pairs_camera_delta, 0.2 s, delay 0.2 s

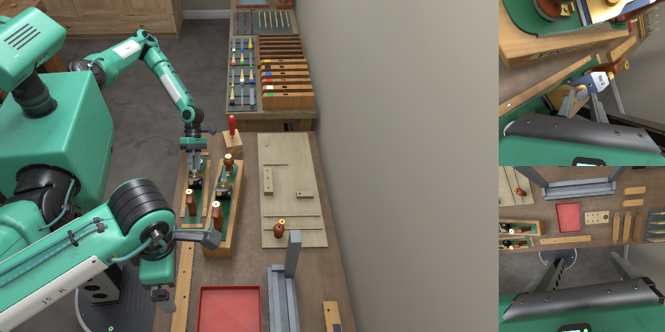R -145 199 614, 1 65 76, 12 75 -65, 110. L -222 6 1340, 2 100 7, -56 6 -83, 30. Base. Camera 1116, -1 -65 -76

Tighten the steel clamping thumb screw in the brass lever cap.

R: position x=+0 y=+0 z=+0 | L: position x=+0 y=+0 z=+0 rotation rx=-0.8 ry=-52.7 rz=-3.2 | base forward=+0 left=+0 turn_left=+0.0
